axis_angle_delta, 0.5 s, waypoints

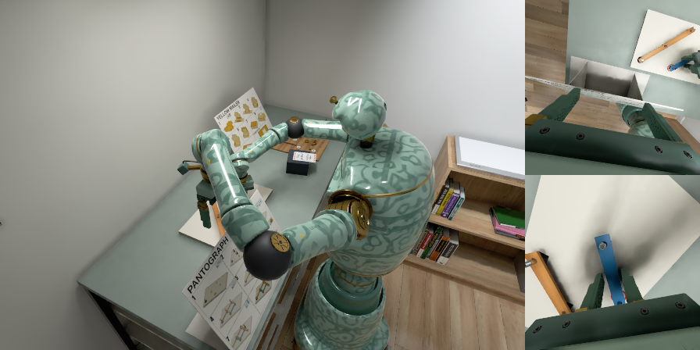R 537 19 45, 1 0 -100, -72 -70 0, 31. L 417 343 345, 0 0 -100, 0 -100 0, 110. Base. Camera 64 817 937, 33 -71 -63, -91 -42 1

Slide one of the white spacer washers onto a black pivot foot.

right position: 0.0 -0.1 1.0; rotation: 0.15 0.96 0.22 0.4; gripper: 3.0
left position: 0.0 -0.1 0.0; rotation: -0.43 0.90 0.06 0.3
base: 0.0 0.0 0.0
